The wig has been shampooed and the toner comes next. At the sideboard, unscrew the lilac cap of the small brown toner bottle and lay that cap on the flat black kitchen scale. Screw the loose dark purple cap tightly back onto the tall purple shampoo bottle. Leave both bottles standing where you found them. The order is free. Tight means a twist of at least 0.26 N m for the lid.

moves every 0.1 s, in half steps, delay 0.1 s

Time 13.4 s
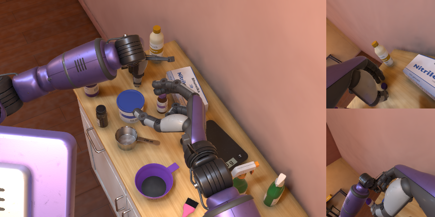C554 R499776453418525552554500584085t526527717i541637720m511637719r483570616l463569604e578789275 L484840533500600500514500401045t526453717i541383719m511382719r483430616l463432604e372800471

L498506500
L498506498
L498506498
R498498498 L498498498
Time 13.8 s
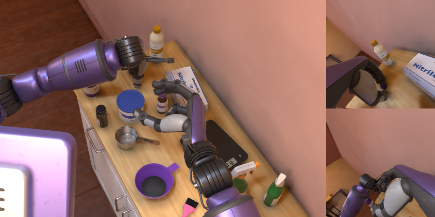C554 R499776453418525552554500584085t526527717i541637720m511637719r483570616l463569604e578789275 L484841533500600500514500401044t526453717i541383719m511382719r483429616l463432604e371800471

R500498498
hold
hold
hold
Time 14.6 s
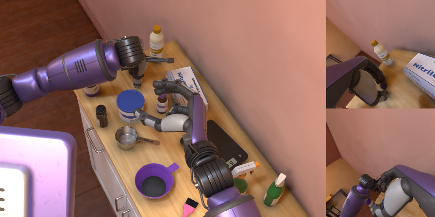C554 R499775454418525552554500584085t526527717i541637720m511637719r483570616l463569604e579788275 L484841533500600500514500401041t526452717i541384719m511384719r483429616l463432604e372800471

Lt500496500i500504500m500504500
Lt500497500i500504500m500504500
Lt500497500i500504500m500504500
Lt500497500i500504500m500504500
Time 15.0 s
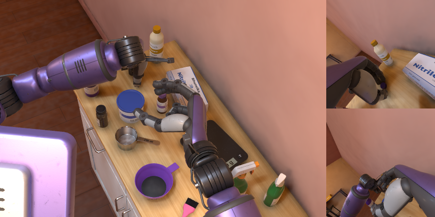C554 R499775454418525552554500584085t526527717i541637720m511637719r483570616l463569604e578788275 L484841533500600500514500401032t526447717i541390719m511389719r483430616l463432604e372800471

Lt500496500i500504500m500504500
Lt500496500i500504500m500504500
Lt500496500i500504500m500504500
Lt500496500i500504500m500504500
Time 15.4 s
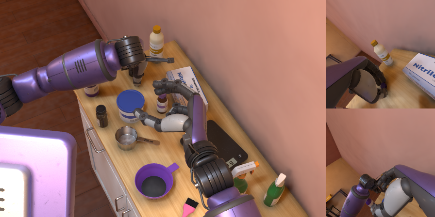C554 R499775454418525552554500584085t526527717i541637720m511637719r483570616l463569604e578788275 L484841533500600500514500401023t526444718i542395719m511395719r483429616l463432604e372800471

Lt500501500i500499500m500504500
Lt500501500i500499500m500504500
Lt500497500i500501500m500499500
Lt500492498i499504499m500500499r500500497l501500498
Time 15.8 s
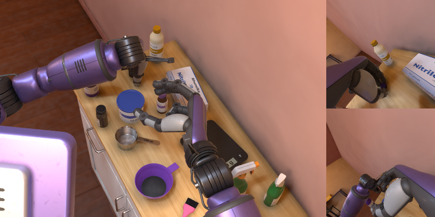C554 R499775454418525552554500584085t526527717i541637720m511637719r483570616l463569604e578788275 L484841533500600500514500401022t526444718i542395719m511397719r483429616l463432604e372800471

Lt501488497i499506498m500503498r500500495l501499495
Lt501489497i499506498m500505498r500500495
Lr500500495l501499496
Lr500500495l501499496
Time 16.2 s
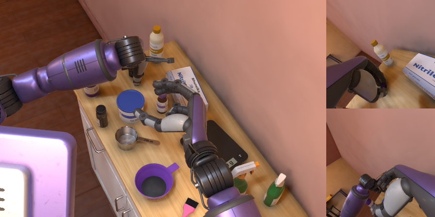C554 R499775454418525552554500584085t526527717i541637720m511637719r483570616l463569604e578788275 L484841533500600500514500401019t526441717i542396719m511397719r483430610l463430599e372800471

Lr500499495l501499496
Lr499499495l500499496
R494500499 L500496498r499499495l500499496
R489504511 L498482498r499499495l500499496
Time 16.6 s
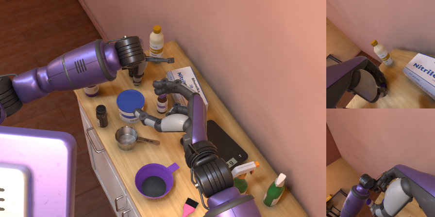C554 R499776454418525552554500584085t526527717i541637720m511637719r483570616l463569604e578788275 L484841533500600500514500401018t526441717i542396719m511397718r483429603l462429593e372800471

R480512528 L498464498r500499496l500499496
R468524549 L496436500500498500500r500498497l500499497
R460532568 L496416498
R459534574 L492404497500494500500r499497499l500499499
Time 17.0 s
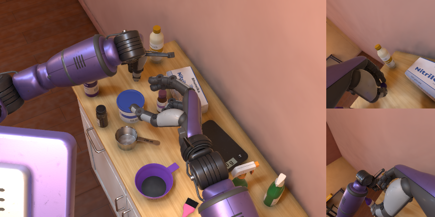C554 R494780464417525550552500585085t526527717i541637720m511637719r483570616l463569604e573788285 L483829533500600500515500401018t526441717i542396719m511397718r483427599l462427589e374796473

R458534572 L487408493498488500500e546456518
R464530564 L487418491498488502500e527424532
R470522547 L485434493498488502500e506394542
R475514534 L481444494498488500500e496388539
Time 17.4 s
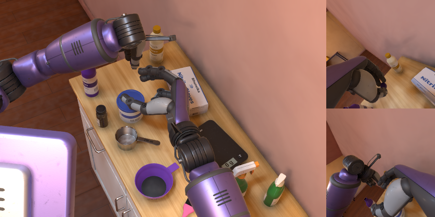C554 R486787478417525549551500586085t526527717i541637720m511637719r483570616l463569604e564787297 L481812532500600502524502403018t526441717i542396719m511397718r482425598l461427589e374781479

R475512528 L479448494496488500500e493394531
R472510527e475490532 L479450494494488499500e498398524
R478508518e486482525 L473460492494486499500e498402520
R485504509e492486517 L467468489496484498500e497408514
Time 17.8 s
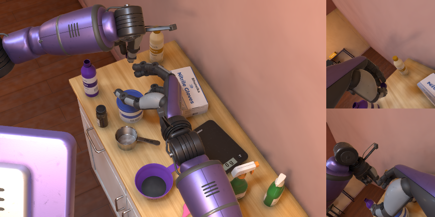C554 R481790484417525551552500585085t526527717i541637720m511637719r483570616l463569604e560786302 L477803531500600502534502406018t526441717i542396719m511397718r482425598l461427589e369759485

R486502503 L464472485496482500500e501414510
R482500504 L464472485496480500500e505420506
R484502503e495480514 L465472487494480501500e510422503
R490500501e501478512 L461474486494478501500e510424501
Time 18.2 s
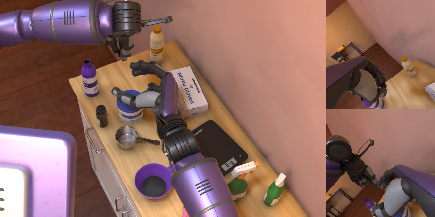C554 R479790486418525551553500585085t526527717i541637720m511637719r483570616l463569604e558786304 L470798528501600502547501412018t526441717i542396719m511397718r482425598l461427589e364741486

Re503482508 L458478484496476500500e512426499
Re503486506 L458480484496476502500e514430497
L456478484496478502500e518430494
L454478482496476502500e515432493
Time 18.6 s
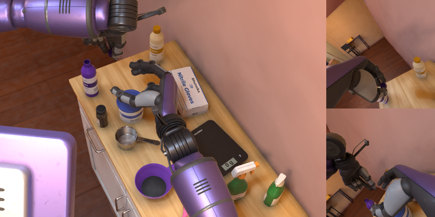C554 R479791486418525552553500585085t526527717i541637720m511637719r483570616l463569604e558786304 L461795524501600502562501421018t526441717i542396719m511397718r482425598l461427589e359725485

L450476481496472502500e517430490
L448474481494470505500e519428488
L446472481494470505500e521434488
L442464479496472504500e513432485
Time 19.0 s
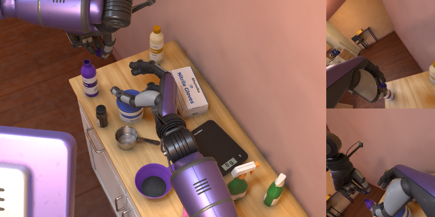C554 R479791486418525552553500585085t526527717i541637720m511637719r483570616l463569604e558786304 L450790520502600501577500437018t526441717i542396719m511397718r482425598l461427589e355711483

L440460477496476504500e508428481
L456478482496484504500e519446486
L479508492496492504500e536476497
L494522499e547494504
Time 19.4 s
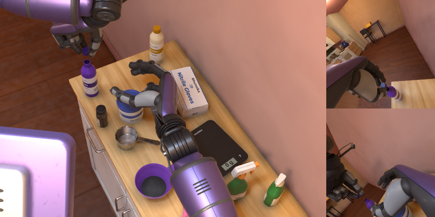C554 R479790486418525552554499584085t526527717i541637720m511637719r483570616l463569604e558786304 L442787517502600501584499446018t526441717i542396719m511397718r482425598l461427589e350702479

Le545496504
hold
hold
hold
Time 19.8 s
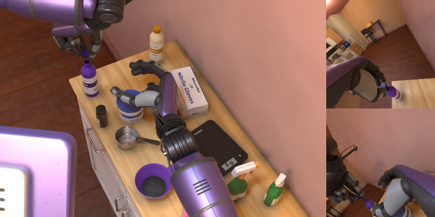C554 R479790486418525552554500584085t526527717i541637720m511637719r483570616l463569604e558786304 L442788517500600500585500447018t526441717i542396719m511397718r482425598l461427589e352701479

R494502497
hold
R491500495 L498500498
R493502495 Lt502490497r500499499
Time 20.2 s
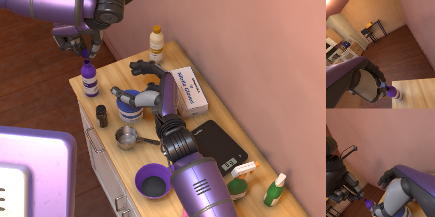C554 R479791486418525552554500584085t526527717i541637720m511637719r483570616l463569604e558786304 L442789517500600500585500447018t526441717i542396719m511397718r482425598l461427589e352701479

hold
hold
hold
L496510496
